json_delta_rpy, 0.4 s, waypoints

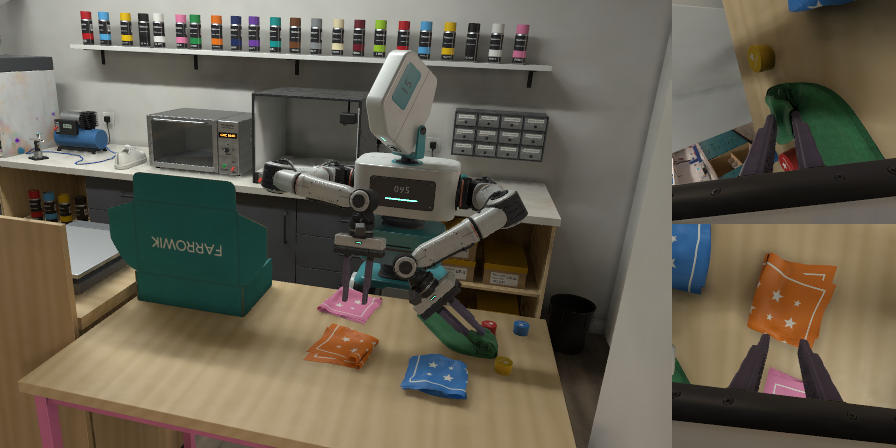R 499 -52 112, 21 0 -98, 1 -100 0, 41. L 454 266 42, 0 77 -63, -1 -63 -77, 22. Base. Camera 1767 224 747, -92 -24 -32, -27 96 4

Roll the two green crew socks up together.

{"right": {"position": {"x": 0.1, "y": 0.1, "z": -0.3}}, "left": {"position": {"x": 0.7, "y": -16.0, "z": 19.8}, "rotation": {"roll": -9.1, "pitch": 0.0, "yaw": 0.0}, "grip": 0.24}, "base": {"forward": -0.3, "left": 0.0, "turn_left": 0.0}}
